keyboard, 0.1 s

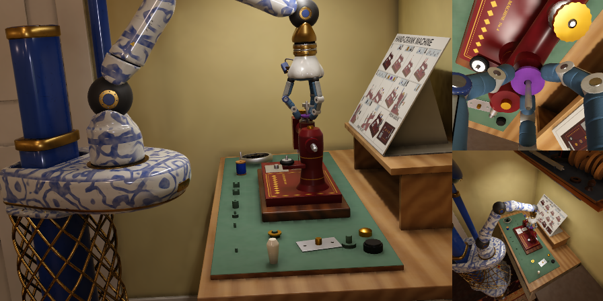R 193 242 1380, 0 100 -1, 100 0 -2, 31, tips 0 -23 146, 21 12 146, -20 11 146. Base. Camera 482, -2 23 97, 100 7 0

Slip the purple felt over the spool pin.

> f2 w1 x15
